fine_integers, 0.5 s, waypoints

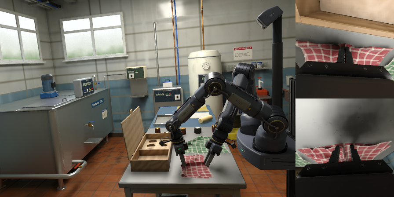R 379 155 877, 45 4 -89, -9 100 0, 30. L 501 158 875, -19 -1 -98, 6 -100 0, 2. Base. Camera 468 1398 1433, 16 -98 -15, -99 -15 -8
37874,15479,87659,-1219,26712,260,2983,50070,15819,87491,31211,922,-3062,178,0,0,0

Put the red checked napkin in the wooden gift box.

37891,15609,87472,-1215,26690,263,2984,49910,15856,86829,31214,917,-3133,378,-7,5,0
